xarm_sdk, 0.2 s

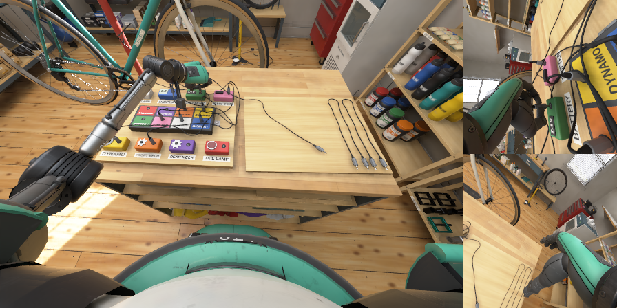R 572 -301 426, 0 0 -100, 100 0 0, 96, tips 15 -12 123, 21 106 124, 4 106 125, -13 107 122, -28 104 102. L 670 161 66, 55 18 -82, -42 91 -8, 1, tips 17 -34 106, 19 -56 108, 7 -45 63, -11 -43 55, -22 -42 51. Base. Head 3 53. Camera 123 4 467, 51 3 -86, 5 -100 -1
right.set_servo_cartesian([572.4, -300.6, 425.7, -180.0, 0.1, 90.1])
right.set_gripper_position(850)
right.move_thumb(14.9, -12.0, 123.1)
right.move_index(21.1, 105.6, 124.2)
right.move_middle(3.9, 106.3, 125.3)
right.move_ring(-12.5, 106.7, 121.6)
right.move_little(-28.1, 104.4, 102.2)
left.set_servo_cartesian([670.1, 161.5, 65.8, -174.7, 35.0, -152.2])
left.set_gripper_position(10)
left.move_thumb(17.1, -34.5, 106.2)
left.move_index(19.1, -56.1, 108.4)
left.move_middle(6.6, -45.1, 62.6)
left.move_ring(-10.5, -43.2, 55.4)
left.move_little(-22.1, -41.8, 50.7)
base.move(0.0, 0.0, 0.0)
head.move(2.9, 52.7)

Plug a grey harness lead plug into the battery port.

right.set_servo_cartesian([572.4, -300.6, 425.8, -180.0, 0.1, 90.1])
left.set_servo_cartesian([667.3, 160.3, 62.3, -174.7, 34.9, -152.2])
left.set_gripper_position(2)
left.move_thumb(18.1, -43.5, 102.2)
left.move_index(20.1, -48.1, 103.4)
left.move_middle(6.6, -44.3, 62.7)
left.move_ring(-10.7, -43.5, 55.0)
left.move_little(-21.7, -41.8, 50.8)
base.move(-0.1, 0.0, 0.0)
